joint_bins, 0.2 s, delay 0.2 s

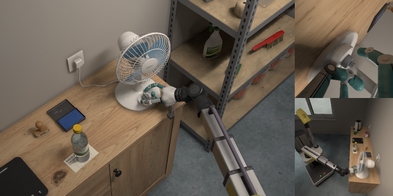R joints -18 126 126 56 -62 -72, 764 419 40, 22 84 -49, 14 47 87, 57, tips 0 27 98, 36 21 146, -35 21 147. Torso joints 481. Camera -352 446 1464, 62 -1 -79, 2 -100 4

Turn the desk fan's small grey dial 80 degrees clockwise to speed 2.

128 128 128 128 128 128 90 128 129 129 120 124 128 135 124 128 128
